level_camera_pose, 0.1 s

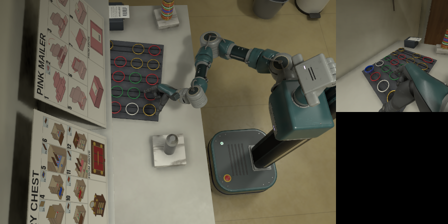R 35 1386 591, -62 72 -31, -45 0 89, 71, tips 15 -12 123, 15 104 124, 6 44 74, -10 40 66, -21 39 59. Base. Camera 1514, 7 93 37, 100 -8 0
R509847398438572469455500589071t500500500i500500500m500500500r500500500l500500500 B500500500

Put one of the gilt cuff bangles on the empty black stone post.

R508852398438572469455500589056t500511501i500491502l501500500
